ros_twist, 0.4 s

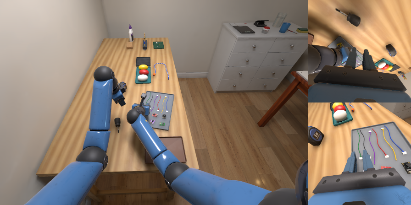R 737 -73 39, 79 -31 -53, -36 -93 1, 21. L 684 56 149, 26 -16 -95, 92 35 19, 22. Camera 110 -15 707, 69 -13 -72, -18 -98 0

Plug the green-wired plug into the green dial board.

right_twist: {linear: {x: 0.011, y: -0.005, z: -0.036}, angular: {x: 0.01, y: 0.00, z: -0.01}}
right_gripper: {position: 0.017}
left_twist: {linear: {x: 0.000, y: 0.000, z: 0.000}, angular: {x: 0.00, y: 0.00, z: 0.00}}
left_gripper: {position: 0.022}
